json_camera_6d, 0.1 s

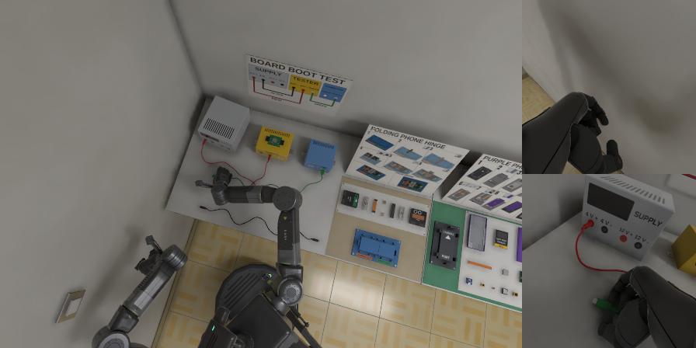R -219 15 1465, -33 14 93, 30 -92 25, 2, tips 18 34 106, 19 58 108, 6 43 67, -10 40 60, -21 39 54. L -455 328 1192, -35 -12 93, 72 -67 19, 14, tips 17 -26 107, 17 -67 108, 7 -43 74, -10 -40 66, -22 -39 60. Base. Camera 1416, 0 -26 -97
{"right": {"position": [-0.219, 0.015, 1.465], "rotation": [-0.894, -0.364, -0.262, 0.302, -0.920, 0.249], "gripper": 0.002, "thumb": [0.018, 0.034, 0.106], "index": [0.019, 0.058, 0.108], "middle": [0.006, 0.043, 0.067], "ring": [-0.010, 0.040, 0.060], "little": [-0.021, 0.039, 0.054]}, "left": {"position": [-0.455, 0.328, 1.192], "rotation": [-0.597, -0.735, -0.322, 0.721, -0.667, 0.188], "gripper": 0.014, "thumb": [0.017, -0.026, 0.107], "index": [0.017, -0.067, 0.108], "middle": [0.007, -0.043, 0.074], "ring": [-0.010, -0.040, 0.066], "little": [-0.022, -0.039, 0.060]}, "base": [0.000, 0.000, 0.000]}

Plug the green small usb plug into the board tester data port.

{"right": {"position": [-0.219, 0.015, 1.465], "rotation": [-0.894, -0.364, -0.262, 0.302, -0.920, 0.250], "gripper": 0.000, "thumb": [0.019, 0.045, 0.100], "index": [0.021, 0.045, 0.101], "middle": [0.006, 0.043, 0.064], "ring": [-0.010, 0.040, 0.058], "little": [-0.021, 0.040, 0.052]}, "left": {"position": [-0.455, 0.328, 1.192], "rotation": [-0.597, -0.735, -0.322, 0.721, -0.667, 0.188], "gripper": 0.014, "thumb": [0.017, -0.026, 0.107], "index": [0.017, -0.067, 0.108], "middle": [0.007, -0.043, 0.074], "ring": [-0.010, -0.041, 0.065], "little": [-0.021, -0.039, 0.060]}, "base": [0.000, 0.000, 0.000]}
